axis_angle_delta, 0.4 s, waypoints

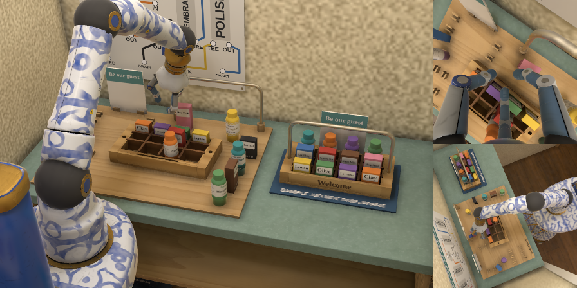R 620 -16 127, 26 31 -91, 10 -95 -29, 36, tips 0 -26 147, 22 13 147, -23 13 147. Base. Camera -830 -599 1091, 78 24 -58, 27 -96 -3

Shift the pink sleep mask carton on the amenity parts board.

position: 1.5 -2.2 -1.1; rotation: 0.54 -0.80 0.25 6.2; gripper: 3.6; thumb: 0.0 0.0 0.0; index: 0.0 0.0 0.0; middle: 0.0 0.0 0.0
